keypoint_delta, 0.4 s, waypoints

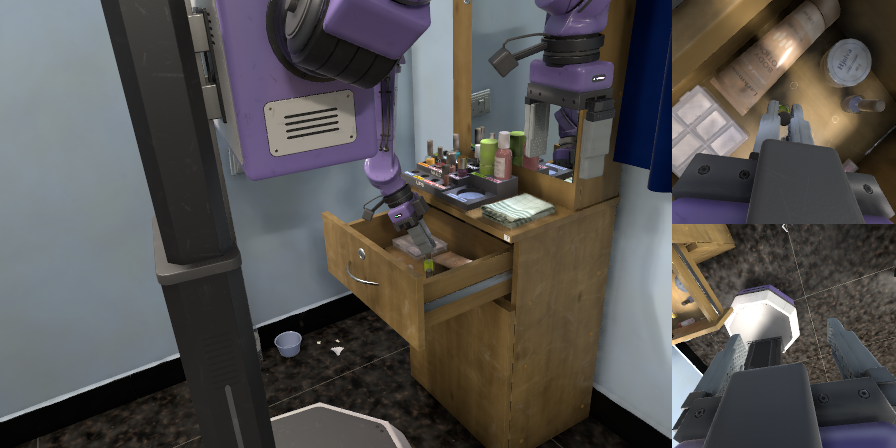R 276 240 677, 0 100 0, 33 0 -95, 94. L 158 584 1112, 43 88 -19, -40 0 -92, 14. Base. Camera 1159, -4 41 91, 100 9 0

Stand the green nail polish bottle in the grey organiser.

L500457503507500514496500490 B500500500
